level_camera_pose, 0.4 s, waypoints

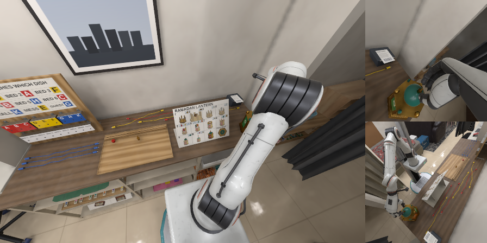R 557 527 643, 4 100 2, 80 -4 60, 30, tips 21 41 177, 34 92 178, 9 92 177, -14 57 94, -30 56 85. Base. Head -15 48. Camera 1597, 0 74 67, 100 0 0
R639632411504600502580496560030t500500500i500500500m500500500r500500500l500500500 B500500500 E500500

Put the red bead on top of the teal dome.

R600620409504600503550496586032t500498500i500501500m500501500l500499499
